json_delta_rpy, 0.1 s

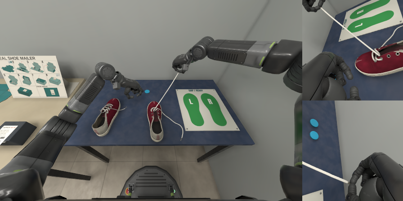R 658 -180 237, 26 -24 -93, 67 74 0, 0, tips 17 39 107, 19 51 109, 7 45 65, -10 42 58, -21 41 52. L 509 94 159, -8 -4 -100, -46 89 0, 6, tips 18 -32 107, 18 -62 108, 6 -44 74, -10 -40 66, -21 -39 59. Base. Head 0 46. Camera 101 0 602, 65 0 -76, 0 -100 0

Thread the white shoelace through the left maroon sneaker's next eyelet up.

{"right": {"position": {"x": 1.2, "y": -0.9, "z": 0.7}}}
